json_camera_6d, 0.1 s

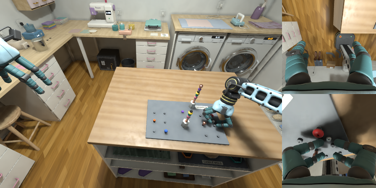R 360 153 619, -21 87 45, 82 41 -40, 19, tips 19 -18 109, 19 18 109, -19 17 109, -19 -18 109. L -350 -28 364, 0 70 72, 100 6 -6, 112, tips 19 66 131, 19 -66 131, -19 -66 131, -19 66 131. Base. Camera 565, 0 -69 -72
{"right": {"position": [0.360, 0.153, 0.619], "rotation": [0.529, -0.286, 0.799, 0.822, 0.409, -0.398], "gripper": 0.019, "thumb": [0.019, -0.018, 0.109], "index": [0.019, 0.018, 0.109], "middle": [-0.019, 0.017, 0.109], "ring": [-0.019, -0.018, 0.109]}, "left": {"position": [-0.350, -0.028, 0.364], "rotation": [0.087, -0.715, 0.694, 0.996, 0.062, -0.062], "gripper": 0.112, "thumb": [0.019, 0.066, 0.131], "index": [0.019, -0.066, 0.131], "middle": [-0.019, -0.066, 0.131], "ring": [-0.019, 0.066, 0.131]}, "base": [0.000, 0.000, 0.000]}

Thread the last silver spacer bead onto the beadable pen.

{"right": {"position": [0.360, 0.155, 0.622], "rotation": [0.529, -0.288, 0.798, 0.822, 0.409, -0.397], "gripper": 0.019, "thumb": [0.019, -0.018, 0.109], "index": [0.019, 0.018, 0.109], "middle": [-0.019, 0.017, 0.108], "ring": [-0.019, -0.018, 0.109]}, "left": {"position": [-0.350, -0.028, 0.364], "rotation": [0.088, -0.715, 0.693, 0.996, 0.061, -0.062], "gripper": 0.112, "thumb": [0.019, 0.066, 0.131], "index": [0.019, -0.066, 0.131], "middle": [-0.019, -0.066, 0.131], "ring": [-0.019, 0.066, 0.131]}, "base": [0.000, 0.000, 0.000]}
